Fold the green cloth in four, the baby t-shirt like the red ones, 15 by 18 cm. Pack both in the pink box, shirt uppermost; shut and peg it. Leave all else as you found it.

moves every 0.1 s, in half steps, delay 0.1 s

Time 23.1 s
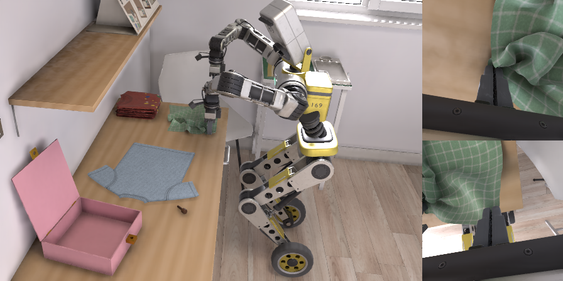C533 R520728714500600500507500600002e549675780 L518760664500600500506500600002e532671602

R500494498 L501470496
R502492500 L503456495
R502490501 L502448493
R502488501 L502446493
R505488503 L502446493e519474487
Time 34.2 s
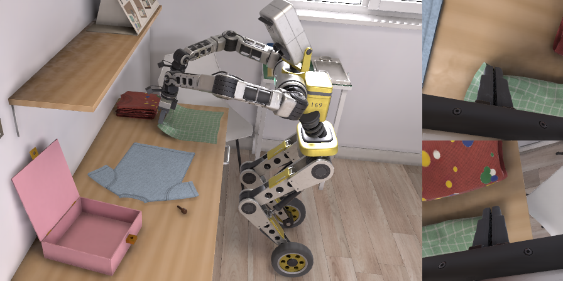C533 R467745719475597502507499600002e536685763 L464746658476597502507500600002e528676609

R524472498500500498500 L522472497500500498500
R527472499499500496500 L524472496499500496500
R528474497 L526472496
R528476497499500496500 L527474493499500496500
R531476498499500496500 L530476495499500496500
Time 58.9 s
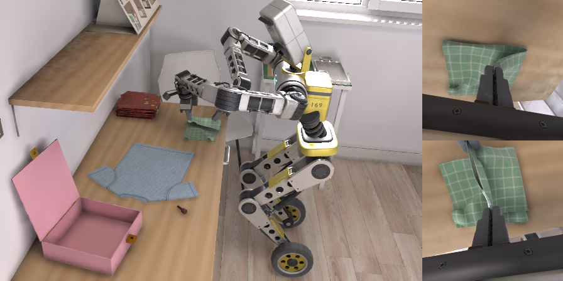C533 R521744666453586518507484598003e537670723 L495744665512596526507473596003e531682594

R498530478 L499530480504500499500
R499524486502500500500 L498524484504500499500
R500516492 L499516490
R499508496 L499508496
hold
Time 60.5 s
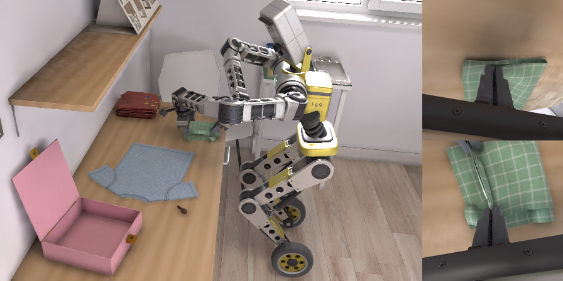C533 R520755657452585521507480598003e537678711 L493756657512594533507466594003e534691586

L500504498
hold
hold
hold
R500502502500500500517 L500500500500500500517
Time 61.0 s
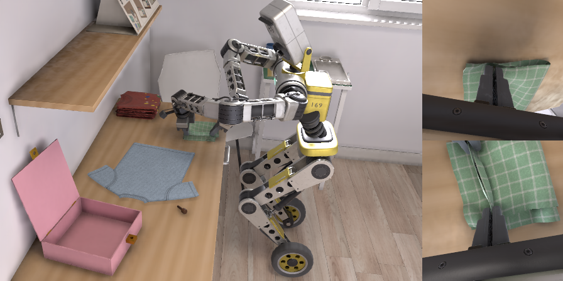C533 R520756657452585521507480598003e537679710 L493757657512593534507465593003e534691586

hold
hold
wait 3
R500498492 L499500494498500500500
R499496482498500500500 L498498484
R498498469494500500500 L499498471
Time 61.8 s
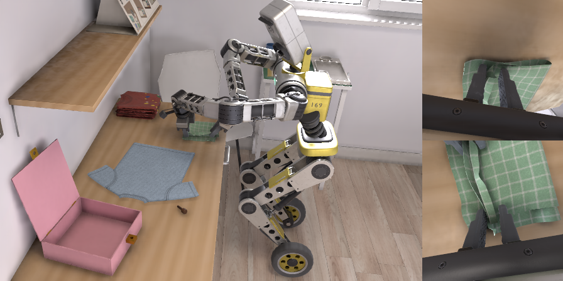C533 R520756657452585521507480598020e537679710 L493757656512593534507465594020e534691586

R496500460490500501500e499520488 L498500461
R497500457488500501500e496530491 L497500457
R498498459486500501500e497522495 L497498457
R497484466484500502500 L496484462
R497470474484500502500 L496472466
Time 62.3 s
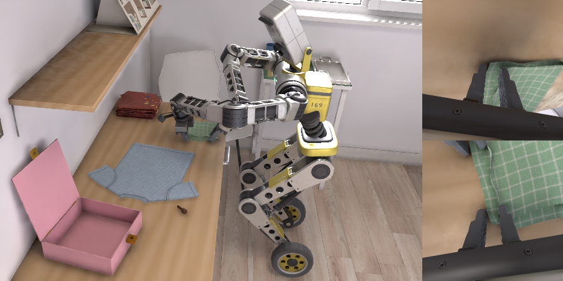C533 R519756647451586513507489599020e537683707 L492757647512593533507466594020e538691580

R498460484485500500500 L493464473496500501500
R500458492489500499500 L492462477493500504500
R502458500495500497500 L490460478489498507500
R503460505499500496500 L493462479487498507500
R505460511499500494500 L493462481485498508500
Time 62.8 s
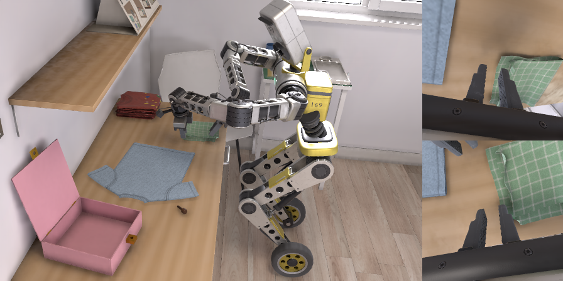C533 R519746643452588504507500600020e537679710 L490748639509595529507470595020e541687577

R504460517500500494500 L492462484485498508500e503472505
R505460521501500496500 L491462488487498507500e502472508
R506464523499500496500 L491464490489498505500e502474508
R505472519 L494472493491500504500
R504482516501500498500 L495482497493500504500
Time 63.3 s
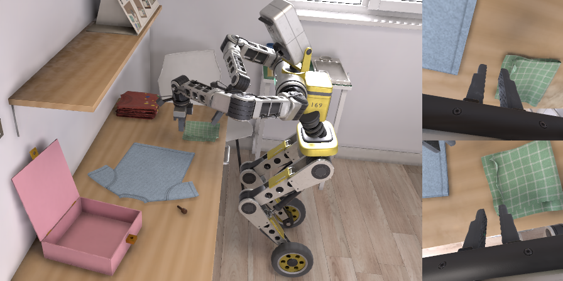C533 R521735647456590503507500600020e537674716 L488738635502598518507482598020e542680578

R502490508 L498492499
hold
hold
hold
R500504502500500500487 L502502510500500498487
R500506506500500502500 L503504522498500499500
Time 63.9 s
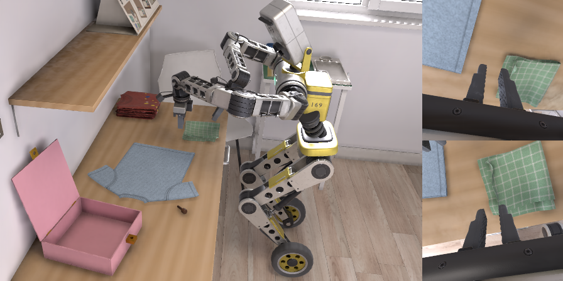C533 R521732649457590503507500600020e537673718 L487735634501599515507485599020e542678579

R499510511499500504500 L506506533495500497500
R497514513499500504500 L509510543493500496500
R498518515499500504500 L510514547493500496500
R498520515501500504500 L510518547493500496500
R498524515501500504500 L509522543493500496500
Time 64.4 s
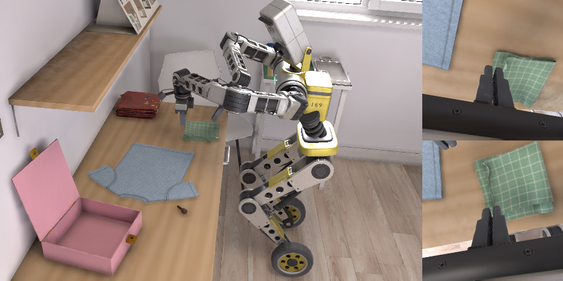C533 R521736652454589503507500600003e536673721 L489737644504599510507490599003e537678586

R497526513500500506500 L508524541493502496500e479498540
R497528513500500506500 L509526537493502496500e481498540
R497530513501500504500 L509526535493500496500
R495532514501500504500 L508530531493500496500
R495532514499500504500 L509532527495500495500
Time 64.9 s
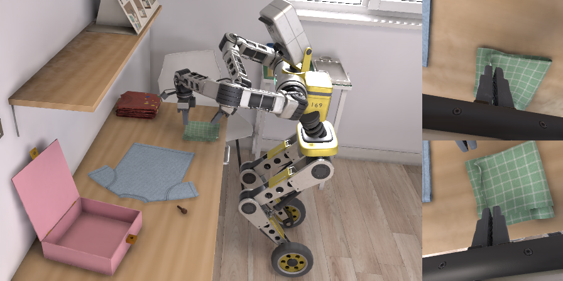C533 R520743656450586503507500600003e535676722 L492744654508600503507497600003e531678597

R497538513 L508538525497500497500
R497544511500500502500 L508542523
R496544507 L506544515
R495538497 L504538501
R497526480 L499526482
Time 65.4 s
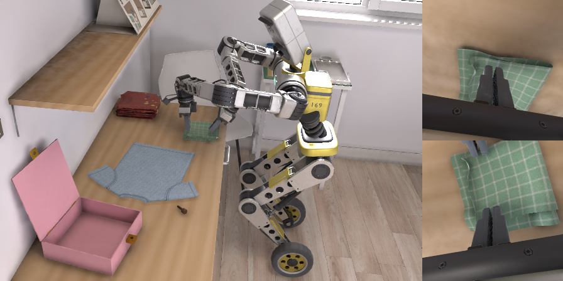C533 R519753659448585504507500600003e533680723 L494754661510599500507500600003e528683603

R497514466 L498516468e507498480
R498506468 L498506468e507498480
R498502478 L498500478e506498484
R499500488
L501500496
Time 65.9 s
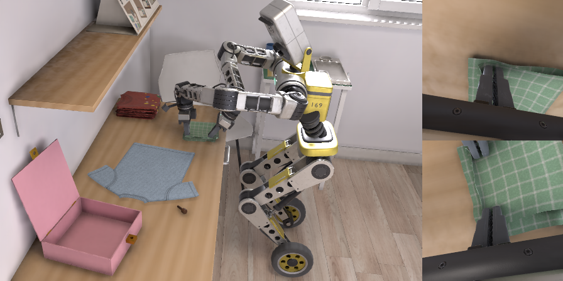C533 R518757653448585504507500600003e534684716 L493758654510599500507499600003e529684598

hold
L500500500
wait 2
R500502500 L500502500
R498504500 L500506500
R498504500 L500506500
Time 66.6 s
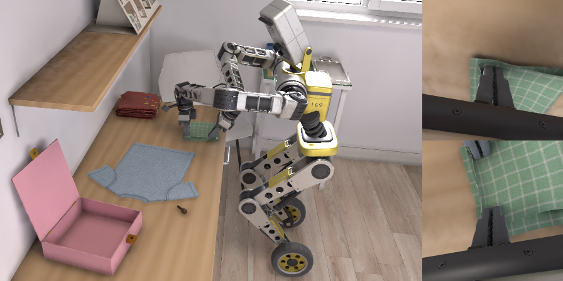C533 R518757652448585504507500600003e534684716 L494758654510599500507499600003e529684598

R498502500 L500504500
hold
hold
R500488498 L501490498
R501474498 L501476496498500500500
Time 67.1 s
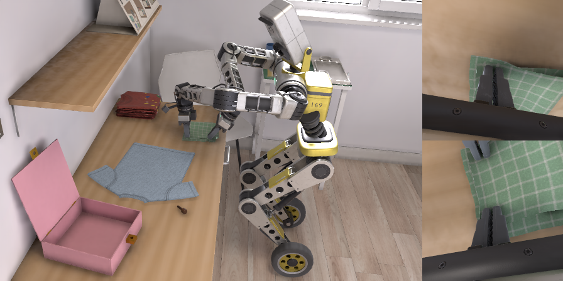C533 R518758652448585504507500600003e534684716 L494759654510599500507499600003e529684598

R504460499499502496500 L499458490499500502500
R505452503500502492500 L498448484500500506500
R504446507499500488500 L499442473500500508500
R506446515500500485500 L503442464500500508500
R508450523500500485500 L503444456501500510500e533470459
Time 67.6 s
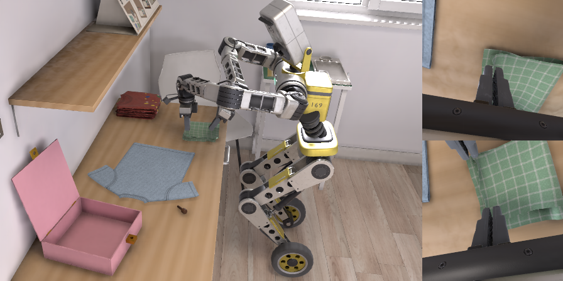C533 R519746653454589503508500600003e534679719 L494746649505600499507500600003e532679594

R506454525499500486500 L504450451501500510500e536474456
R505458530498500484500 L506456451e533484459
R504462534500500484500 L506460449e531490461
R506466542500500484500 L509464444500500500500e532494463
R506470550499500482500 L510468442e535496460
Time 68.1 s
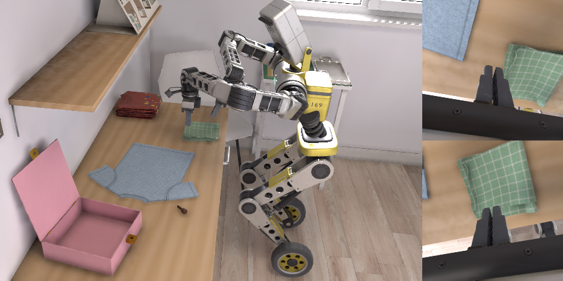C533 R520734661467594502507500600003e534675730 L495734636500600500507500600003e541674582

R505474552498500484500 L510474442
R503478551499500486500 L510478444
R502484541499500488500 L510486456
R501492529500500492500 L505492472
R501496514 L502496485
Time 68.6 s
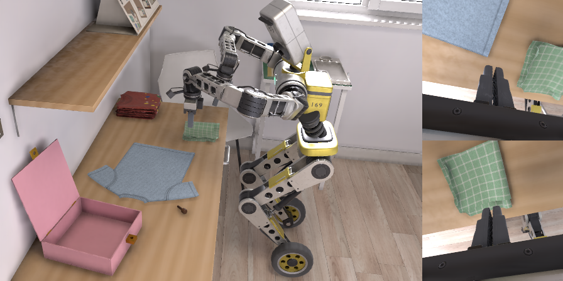C533 R521728673479598501507501600003e535674744 L498728622500600500507500600003e550674573

hold
R500500500
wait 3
B500500502
B500500506
B500500513
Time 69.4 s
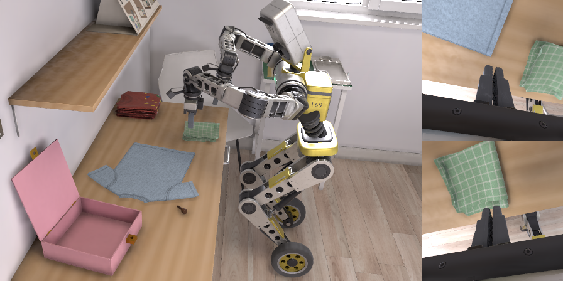C533 R522728674480598501507500600003e535674746 L498728621500600500507500600003e551674572

B500500520
B500500527
B500500533
B500500540
L501500498 B500500546
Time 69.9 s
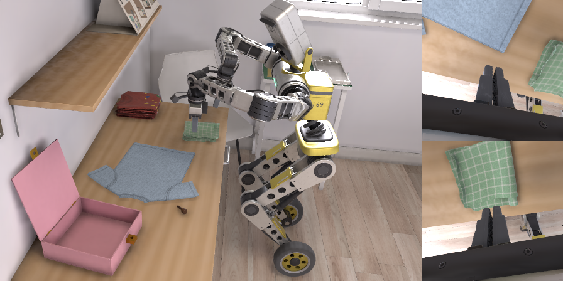C533 R522728667480598499499500600003e529674739 L503728612500600500499500600003e560674567

B500500552
B500500557
R500500498 B500500562
B500500566
B500500571
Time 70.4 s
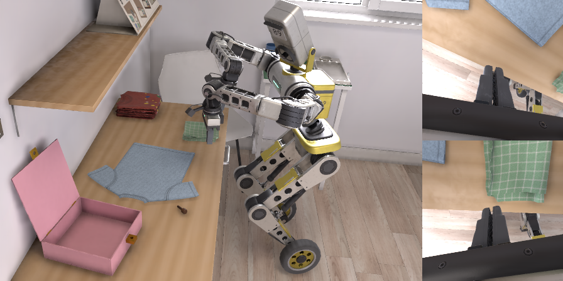C533 R527728649481598495479500598003e519674721 L519728591500600500479500598003e584674558

B500500575
B500500578
L502500500 B500500580
B500500582
B500500584
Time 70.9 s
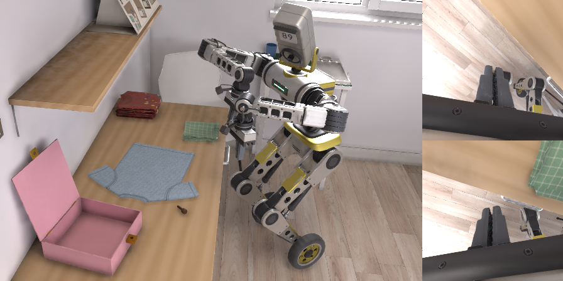C533 R539728626483598490452500588003e511674693 L548728568500600500452500588003e619675555

B500500585
B500500585
B500500585
B500500584
B500500583
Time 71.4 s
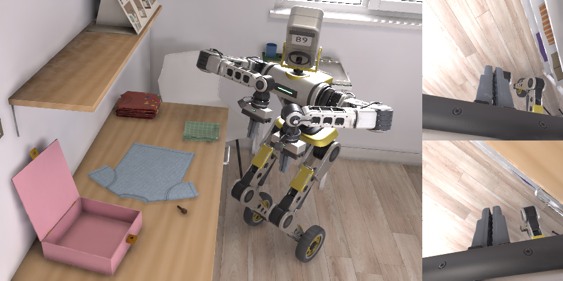C533 R559728605487598485427500568003e512674660 L586728553500600500427500568003e658675563

B500500581
B500500579
B500500576
B500500573
B500500569
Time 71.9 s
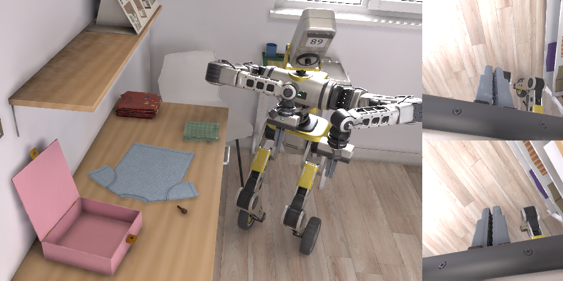C533 R584728592492598482410500544003e522674631 L625728551500600500410500544003e690675582

B500500564
L498500500 B500500559
B500500554
B500500548
B500500542
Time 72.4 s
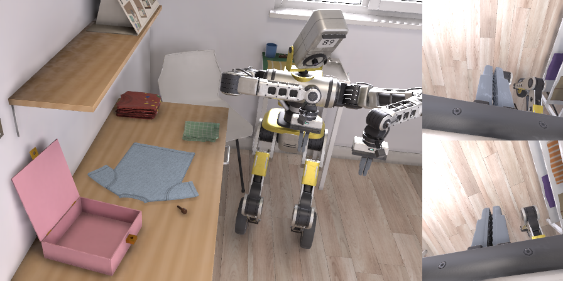C533 R605728588496598480402500521003e536674611 L654728557500600500402500521003e711674602

L500500498 B500500536
R498500500 B500500530
B500500523
L498500500 B500500516
B500500509
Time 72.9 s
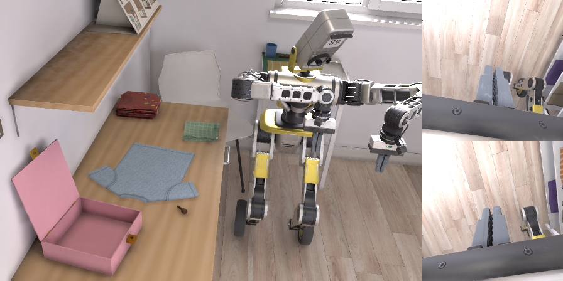C533 R616728588499598480400500509003e545674602 L670728563500600500400500509003e720674615

B502500503
B508500500
B517500500
B528500501
B538500501
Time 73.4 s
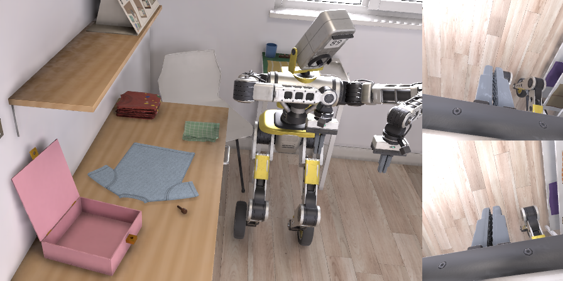C533 R618728585499598480400500507003e546674598 L671728561500600500400500507003e720674614

B547500500
B554500500
B560500501
B565500501
B567500501
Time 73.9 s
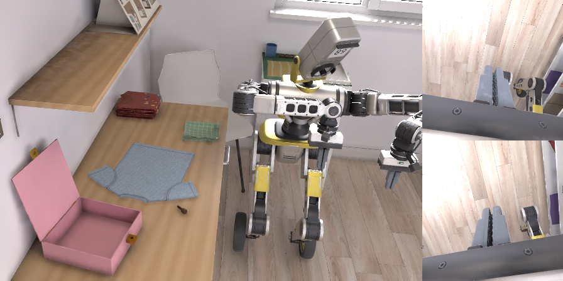C533 R616728559499598480400500507003e545674572 L670728535500600500400500507003e719674588

B568500501
B568500501
B566500501
B561500501
B556500501
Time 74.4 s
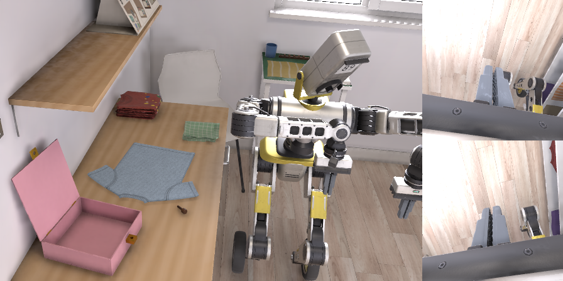C533 R614728522499598480400500507003e543674535 L668728499500600500400500507003e717674552

B549500500
B541500500
B532500500
B522500501
B512500500
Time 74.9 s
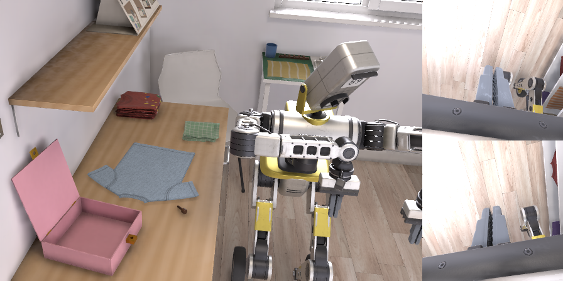C533 R613728497499598480400500506003e541674510 L667728474500600500400500506003e715674527

B504500499
B500500494
B499500487
B500500479
R498500500 L498500499 B500500473
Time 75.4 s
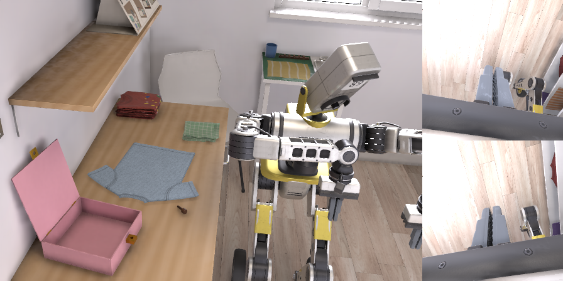C533 R611728494499598480400500508003e540674508 L664728470500600500400500508003e714674522

B501500466
B501500460
B500500453
B500500448
R498500500500502500500 L498500500 B500500442
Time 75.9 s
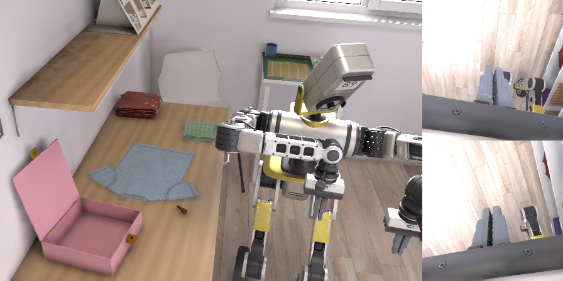C533 R599728494496598480402500522003e530674518 L648728463500600500402500522003e704674508

B500500437
B500500433
B500500429
B500500425
B500500422
